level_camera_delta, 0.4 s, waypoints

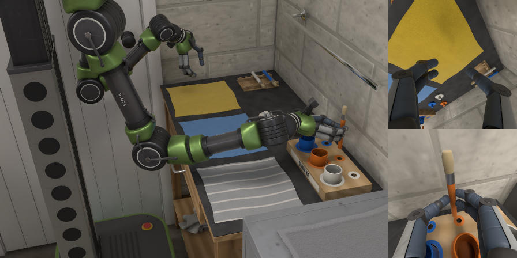R 389 713 1116, 96 28 8, 8 3 -100, 7, tips 0 -12 145, 12 12 147, -12 12 146. L -24 730 1625, 33 94 8, 56 -26 79, 54, tips 0 36 146, 12 -35 146, -12 -35 146. Base. Camera 1649, -2 53 85, 100 5 0

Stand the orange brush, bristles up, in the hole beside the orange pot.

R505518492498500501493t500510496i500491496m500492497 L500500501499499500500t500500499i500500500m500500500 B500500500
